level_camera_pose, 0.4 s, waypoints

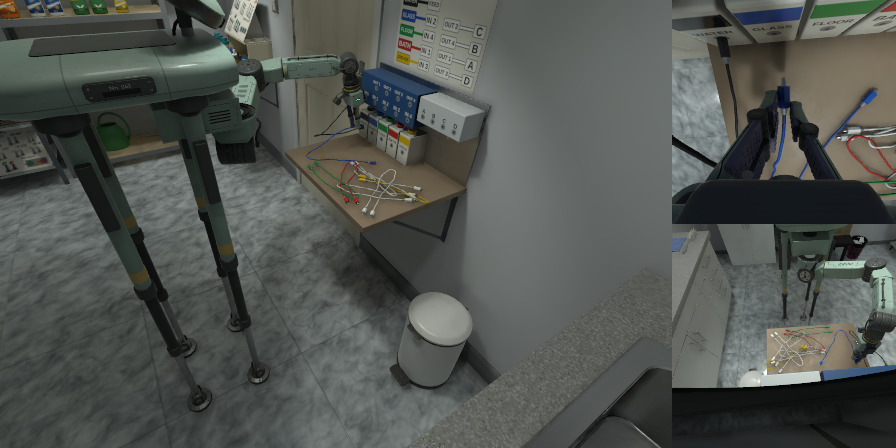R 100 580 1386, 18 98 10, 45 1 -89, 13. Base. Camera 1495, 2 63 78, 100 -2 0
R525645597518598510545501411013 B500500500

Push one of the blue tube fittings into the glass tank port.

R532657603518598511553500415000
